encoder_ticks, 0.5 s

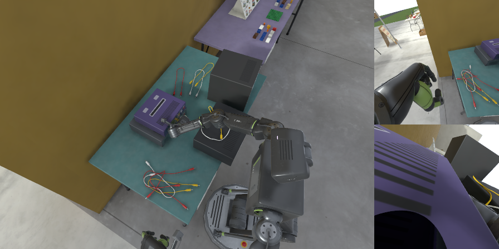R joints 64 22 -95 41 41 -96 149, 556 -406 33, 13 -34 -93, -41 -87 27, 0, tips 15 36 106, 20 56 108, 6 45 62, -10 43 56, -22 41 51. L joints 82 83 -53 109 100 -74 36, 437 334 422, 0 -42 -91, -100 1 -1, 10, tips 17 -29 107, 17 -65 108, 6 -43 75, -10 -41 66, -22 -39 59. Torso joints 454. Base. Camera 305 377 1391, 14 -49 -86, -97 -26 0
2781,2297,962,2511,2513,957,3741,0,15,36,106,20,56,108,6,45,62,-10,43,56,-22,41,51,2981,2994,1442,3292,3187,1210,2459,10,17,-29,107,17,-65,108,6,-43,75,-10,-41,66,-22,-39,59,454,0,0,2048

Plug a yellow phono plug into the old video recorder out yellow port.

2776,2132,988,2158,2523,1048,3672,0,20,53,96,22,40,97,6,44,63,-10,43,55,-21,41,51,2981,2989,1442,3290,3183,1208,2462,10,17,-29,106,18,-66,108,6,-43,75,-10,-41,66,-22,-39,59,454,0,0,2048
